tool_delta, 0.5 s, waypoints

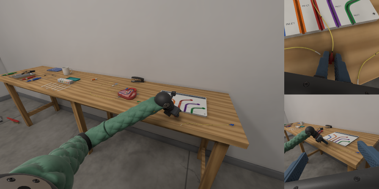R 491 230 175, -38 7 92, 91 -13 38, 110. L 216 476 654, 51 75 41, 63 0 -78, 14. Camera 499, 0 45 89, 100 0 0

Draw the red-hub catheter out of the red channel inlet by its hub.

R500500500500500500500 L500503492500500500486
